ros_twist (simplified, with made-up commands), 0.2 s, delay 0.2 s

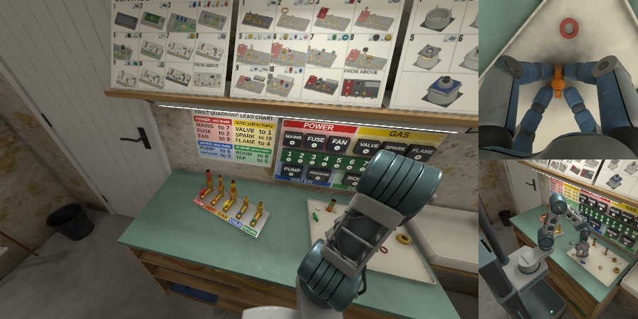R 449 -166 24, 0 0 -100, 100 0 0, 30, tips 0 -24 157, 24 0 158, 0 25 158, -24 0 158. Base. Camera 25 180 735, 78 15 -61, 19 -98 0

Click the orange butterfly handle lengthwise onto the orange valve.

twist: {linear: {x: 0.000, y: 0.000, z: 0.000}, angular: {x: 0.00, y: 0.00, z: 0.00}}
gripper: {position: 0.018}
thumb: {thumb_x: 0.000, thumb_y: 0.011, thumb_z: 0.000}
index: {index_x: -0.009, index_y: 0.000, index_z: 0.000}
middle: {middle_x: 0.000, middle_y: -0.009, middle_z: 0.000}
ring: {ring_x: 0.011, ring_y: 0.000, ring_z: 0.001}
cmd_vel: {linear: {x: 0.000, y: 0.000}, angular: {z: 0.00}}
